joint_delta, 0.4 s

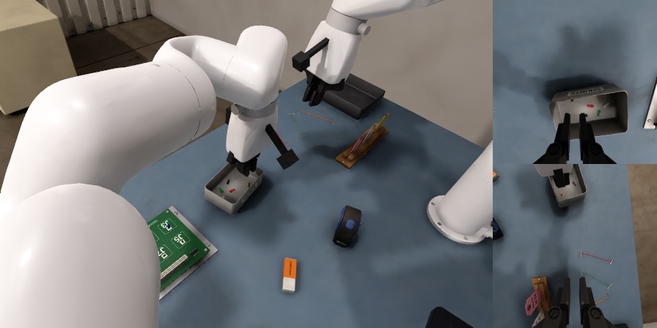R joints 23 -13 -22 142 9 47 -81, 454 -290 166, 6 20 -98, 97 -25 0, 12. L joints 173 -62 -107 94 -62 73 -107, 477 -83 81, 0 0 -100, 10 99 0, 12. Camera 224 317 572, 37 -58 -72, -79 -61 9

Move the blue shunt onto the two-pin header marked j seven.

L333537553603515498442500
